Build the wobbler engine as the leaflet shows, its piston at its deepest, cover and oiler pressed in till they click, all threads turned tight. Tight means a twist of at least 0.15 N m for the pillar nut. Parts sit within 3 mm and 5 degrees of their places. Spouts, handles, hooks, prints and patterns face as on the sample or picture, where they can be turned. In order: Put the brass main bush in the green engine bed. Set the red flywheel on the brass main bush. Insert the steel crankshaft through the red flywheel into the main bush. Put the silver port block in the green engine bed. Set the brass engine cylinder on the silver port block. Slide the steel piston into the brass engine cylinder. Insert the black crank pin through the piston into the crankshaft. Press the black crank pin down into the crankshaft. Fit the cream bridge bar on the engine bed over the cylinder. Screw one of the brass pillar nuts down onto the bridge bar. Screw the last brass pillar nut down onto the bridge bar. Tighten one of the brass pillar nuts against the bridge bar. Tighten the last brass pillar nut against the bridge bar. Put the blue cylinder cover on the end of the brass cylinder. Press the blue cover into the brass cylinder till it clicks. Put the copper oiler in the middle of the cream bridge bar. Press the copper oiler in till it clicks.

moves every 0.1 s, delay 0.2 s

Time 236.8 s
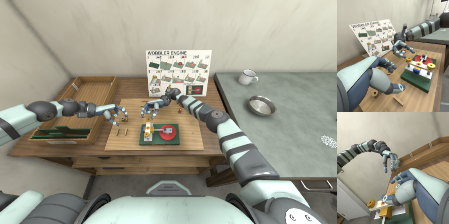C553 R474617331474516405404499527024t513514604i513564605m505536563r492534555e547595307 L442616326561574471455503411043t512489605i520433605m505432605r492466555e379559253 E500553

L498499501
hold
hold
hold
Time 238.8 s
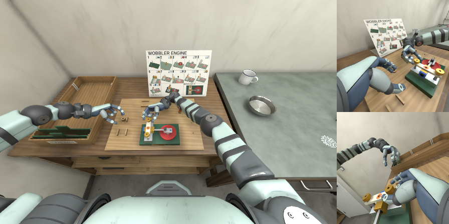C553 R474623331475517405403499525021t513516605i513562605m505536563r492534555e544598306 L439616328568569476466500406043t512489605i520433605m505432605r492466555e377563250 E500553

R500499494t499503500i499497500r500500501
R501499496t500504500
R501499496t500504500
Rt500504500i500497500
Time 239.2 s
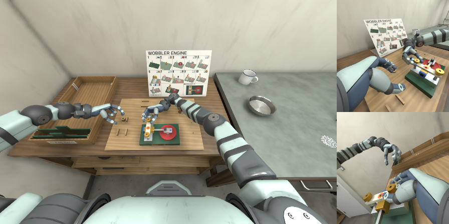C553 R474624329475517405403499525014t512521604i513558605m505536562r492534556e547598306 L439616328568569476466500406043t512489605i520433605m505432605r492466555e377563250 E500553

Rt500504500i500497500
R501499496t500504500i500497500 L501499498
Rt500499500i500497500
Ri500497500
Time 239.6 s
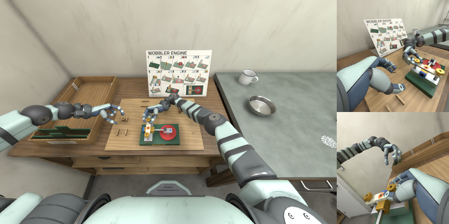C553 R474624328475517405403499525009t513525604i513555605m505536562r492534556e548597306 L439616328568569476466500406043t512489605i520433605m505432605r492466555e377563250 E500553

R500499497500501500500i500496501
R500499497501507500500i500496500
R501499496501514500500i500495500
R502499496500518500500i501494500
R501499496499519500500i501495500
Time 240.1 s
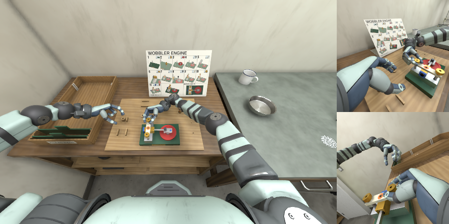C553 R473624328473517405404499527009t513523605i513552606m505536561r492534556e551596307 L439616327568569476466500406043t512489605i520433605m505432605r492466555e377564250 E500553

R501499495500519500500i501494500
R500499495500519500500t502519494i503482492m500499499r500500498
R500500495500519500500t505536483i507467479m501500498
R501500495500519501500t507546470i510461464m501500498r500500497
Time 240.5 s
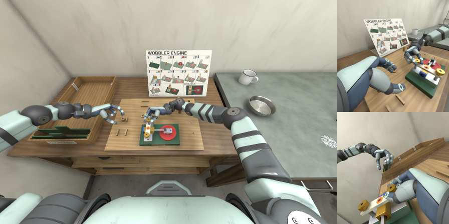C553 R473623328447517417416499554008t512522605i514547606m505537562r492534556e565589307 L439616327568569476466500406043t512489605i520433605m505432605r492466555e377564249 E500553

R502499496500520501500i509465468m500500498
R502499497500520500500i508469473m500500499r500500498
R503498498500520500500t506541473i507472476r500501498
R503499498499519501500
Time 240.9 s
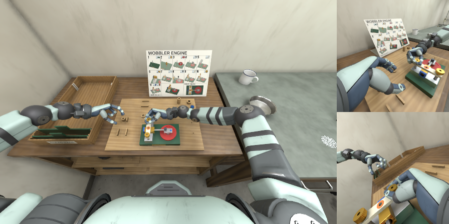C553 R472624328426516435434499575000t514528603i515537601m505540556r491535551e575585306 L439616327568569476466500406043t512489605i520433605m505432605r492466555e377564249 E500553

R503499498499512501500
R503499498499505500500m500498500r500501498
hold
hold
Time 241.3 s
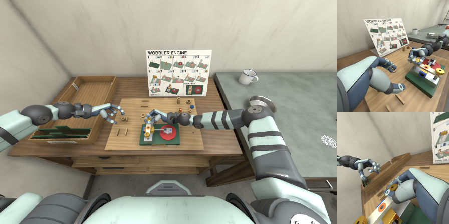C553 R471624329413516453452498588000t514527603i515537601m505542556r491536549e579584305 L439616327568569476466500406043t512489605i520433605m505432605r492466555e377563250 E500553

Rt504534482i505477484m500499500r500500499
Rt501512496i502491496r500499500
R504499499t500499500i500499500m500500501r500500501
R505499499i500499499
R505499499t501500500i501498499
R505499500i501498498
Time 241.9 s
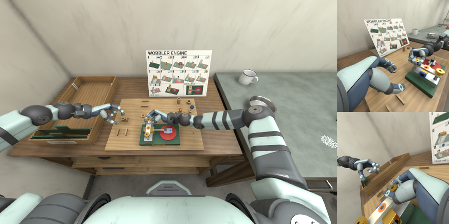C553 R471623329413516454453499588004t513525603i515540603m505543556r491536548e580584305 L439616328568569476466500406043t512489605i520433605m505432605r492466555e377563250 E500553

R505499500t500498500i500501499m500499500r500499501
R505499500500498500500t500493500i499510500m500498500r500498502
R503499501500485500500t499490501i498516501m500496502r500498504
R501500501500471500500t499493501i498518501m500496504r500498505
